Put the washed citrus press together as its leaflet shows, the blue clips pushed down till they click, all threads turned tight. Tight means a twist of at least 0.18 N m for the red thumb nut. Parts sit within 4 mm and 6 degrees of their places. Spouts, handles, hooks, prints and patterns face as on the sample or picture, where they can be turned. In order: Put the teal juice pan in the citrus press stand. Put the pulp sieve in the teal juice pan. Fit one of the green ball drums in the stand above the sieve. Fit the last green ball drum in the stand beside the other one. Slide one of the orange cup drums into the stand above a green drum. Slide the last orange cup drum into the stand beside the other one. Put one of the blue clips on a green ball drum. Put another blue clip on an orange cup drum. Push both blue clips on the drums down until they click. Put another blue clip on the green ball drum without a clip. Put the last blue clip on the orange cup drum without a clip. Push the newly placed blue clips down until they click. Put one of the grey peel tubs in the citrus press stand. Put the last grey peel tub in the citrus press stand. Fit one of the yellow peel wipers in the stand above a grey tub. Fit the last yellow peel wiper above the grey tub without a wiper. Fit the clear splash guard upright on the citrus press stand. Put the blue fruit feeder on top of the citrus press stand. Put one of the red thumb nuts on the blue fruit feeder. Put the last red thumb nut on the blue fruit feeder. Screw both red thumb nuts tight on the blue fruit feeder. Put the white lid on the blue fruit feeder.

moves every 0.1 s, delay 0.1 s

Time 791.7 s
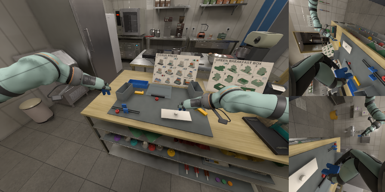C538 R551587338502577564400500504018t513518604i512559605m505538553e626539262 L456561341503576565400500504017t513483605i512442605m505463553e377543271

R499500499 L499499500
L499499500
R500499499 L500499500
hold
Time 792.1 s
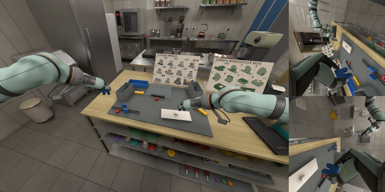C538 R551587338502577564400500504018t513518604i512559605m505538553e626539262 L456561341503576565400500504017t513483605i512442605m505463553e377543271

hold
hold
B499497500
B499493500
B498487500
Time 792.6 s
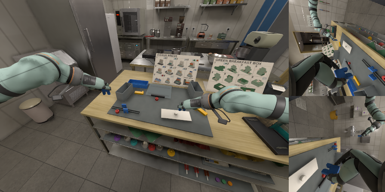C538 R551587338502577564400500504018t513518604i512559605m505538553e627539262 L456561341503576565400500504017t513483605i512442605m505463553e378543271

B496482500
B495477499
B494472499
B493466500
